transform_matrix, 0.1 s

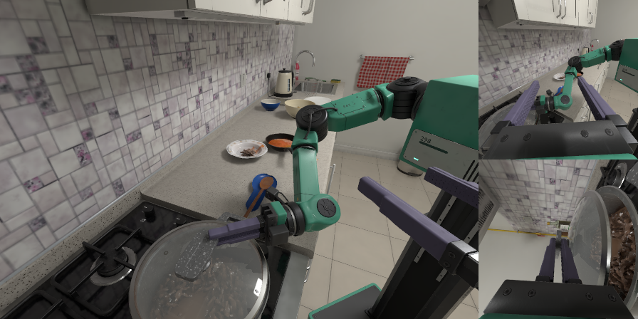R 660 -74 199, 100 -7 0, 0 0 -100, 10. L 472 93 389, -15 -99 -7, -99 15 0, 80. Camera 719 218 540, -30 -81 -50, -93 36 -1
right matrix: -0.073 -0.003 0.997 0.660 -0.997 -0.003 -0.073 -0.074 0.003 -1.000 -0.003 0.199; gripper: 0.010
left matrix: -0.010 -0.988 -0.154 0.472 -0.068 0.154 -0.986 0.093 0.998 0.001 -0.069 0.389; gripper: 0.080

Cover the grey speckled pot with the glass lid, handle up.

right matrix: -0.073 0.006 0.997 0.657 -0.997 0.000 -0.073 -0.078 0.000 -1.000 0.006 0.191; gripper: 0.000
left matrix: -0.012 -0.988 -0.154 0.471 -0.069 0.154 -0.986 0.093 0.998 -0.001 -0.070 0.389
